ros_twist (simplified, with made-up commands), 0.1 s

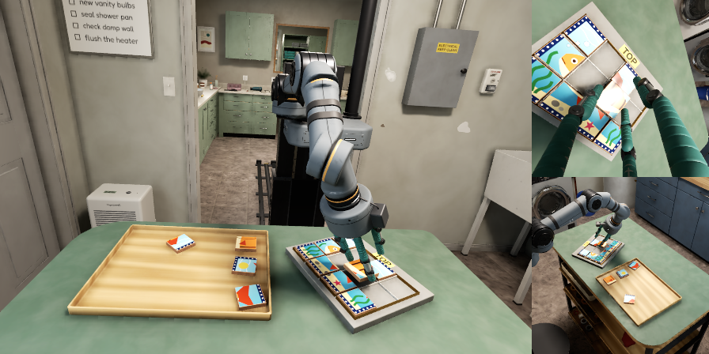R 585 39 66, -19 46 -86, -33 80 50, 66. Base. Camera 1117 -240 475, -93 6 -37, 4 100 6

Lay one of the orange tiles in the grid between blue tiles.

twist: {linear: {x: -0.006, y: 0.002, z: -0.044}, angular: {x: 0.00, y: 0.00, z: 0.00}}
gripper: {position: 0.063}
cmd_vel: {linear: {x: 0.000, y: 0.000}, angular: {z: 0.00}}
